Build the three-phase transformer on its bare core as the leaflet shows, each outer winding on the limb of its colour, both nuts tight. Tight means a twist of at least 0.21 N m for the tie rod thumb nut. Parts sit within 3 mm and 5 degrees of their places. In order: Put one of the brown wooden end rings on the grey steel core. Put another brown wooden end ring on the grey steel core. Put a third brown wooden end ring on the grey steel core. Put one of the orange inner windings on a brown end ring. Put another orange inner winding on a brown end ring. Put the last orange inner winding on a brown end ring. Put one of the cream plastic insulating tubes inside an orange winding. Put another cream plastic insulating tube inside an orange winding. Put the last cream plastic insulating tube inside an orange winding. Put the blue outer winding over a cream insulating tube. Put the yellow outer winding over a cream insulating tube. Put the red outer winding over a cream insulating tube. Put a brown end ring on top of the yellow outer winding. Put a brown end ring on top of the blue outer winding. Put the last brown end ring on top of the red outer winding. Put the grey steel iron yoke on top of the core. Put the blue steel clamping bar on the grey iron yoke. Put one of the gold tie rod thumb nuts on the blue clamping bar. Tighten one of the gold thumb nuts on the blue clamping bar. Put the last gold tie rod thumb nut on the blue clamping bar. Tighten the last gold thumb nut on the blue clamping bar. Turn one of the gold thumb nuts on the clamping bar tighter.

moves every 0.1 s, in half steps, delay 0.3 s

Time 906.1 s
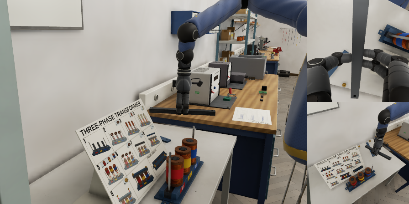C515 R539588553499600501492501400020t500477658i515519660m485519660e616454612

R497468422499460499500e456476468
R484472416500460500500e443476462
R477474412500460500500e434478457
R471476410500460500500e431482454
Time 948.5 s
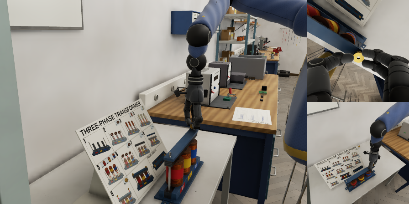C515 R544591515500600500499500600019t500479658i515519659m485521661e590454598

R498500496500598500500t500506497
R498500496500600500500m500491496e508512509
R500500497500600500500
R498500496500600500500m500490495
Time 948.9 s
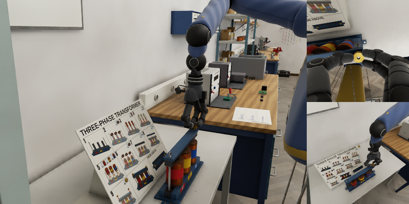C515 R544591516500600500558499581019t500479658i515519659m485522661e590457599

R498500496500600500500e506518508
R498500496500600500500
R500500494501600499500
R500500494501600499500e503516508
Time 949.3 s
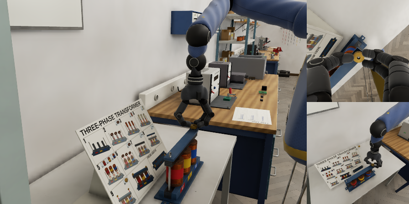C515 R544592516500600500599500515019t500479658i515519659m485522661e591460601

R498500496500600500500
R498500496500600500500e508516509
R498500496500600500500
R497500495501600499500e502510504
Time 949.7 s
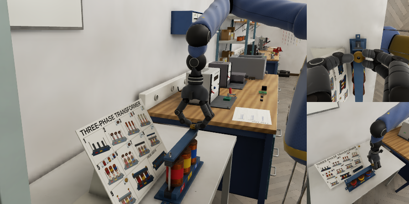C515 R544592516500600500588500453019t500479658i515519659m485522661e591462602

R497500495501600499500
R497500495500600500500
R497500495500600500500e506516508
R497500497500600500500
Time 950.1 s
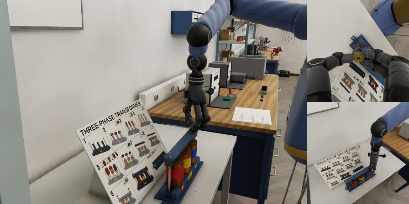C515 R545592516500600500527500404019t500478658i515519659m485521661e592464603

R497500497501600499500
R497500497501600499500e505514507
R497500497500600500500
R497500497500600500500e507512507
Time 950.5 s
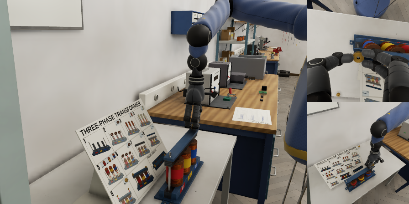C515 R545592516500600500457500410019t500478658i515518659m485521660e592467604

R497500497500600500500
R498500496500600500500
R500500497500578500500e506512505
R500500497500540500500
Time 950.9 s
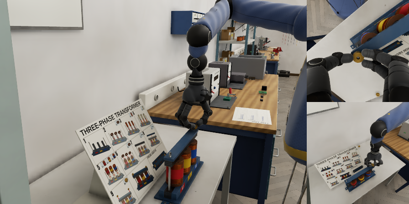C515 R545592515500600500408500461019t500478658i515518659m485521660e592469604

hold
hold
Rt500506499i500496498m500493497e504496501
R500498497501496501500t500502500i500499499m500497499e501482496
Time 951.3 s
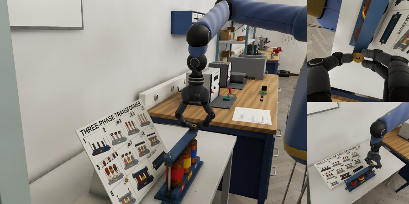C515 R545592515500600500401500514019t500478658i515518659m485521660e592470604

Rt500499500i500501500m500501500e500472492
R500500497500490500500t500498500i500502500m500502500e503476494
R499500499500458500500t500496500i500504500m500504500e504484498
R500498500500422500500t500496500i500504500m500504500
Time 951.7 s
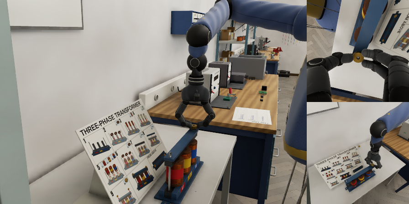C515 R545592515500600500401500514019t500478658i515518659m485521660e592468604

R500498500500404500500t500497500e506492503
R501498499500400500500t500499500i500503500m500502500
R501498499500400500500i500503501e504490501
R501498499500400500500t500500501
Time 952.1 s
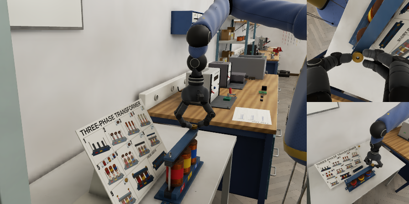C515 R545592515500600500400500493025t500475658i515521659m485523661e591464602

R499496499500402500500e506490503
R499498499500402500500i500501500
R499498499500402500500e503486497
R500498497500402500500
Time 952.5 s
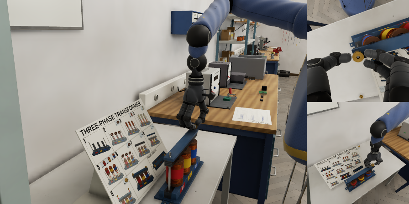C515 R545592516500600500437500423030t500473658i515524660m485526661e591462602

R498496496500404500500e506506508
R500498497500402500500
R500498497500402500500
R498498496499402501500
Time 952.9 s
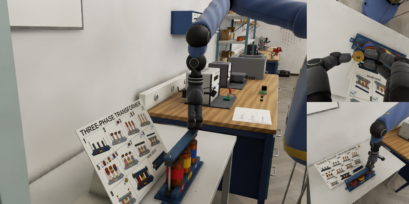C515 R544592516500600500502500400030t500473659i515525660m485526661e591459600

R498498496499402501500e503492497
R500498497500402500500
R500498494501402501500
R500498494499402501500e501492496
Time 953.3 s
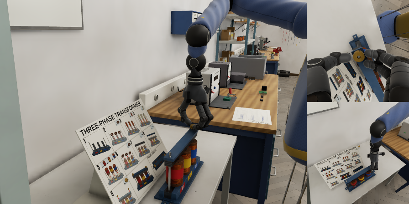C515 R544592516500600500561500420030t500473659i515525660m485526661e591460601

R500498497500400500500
R500496497500400500500
R501498496500400500500e501492499
R501498496499402501500
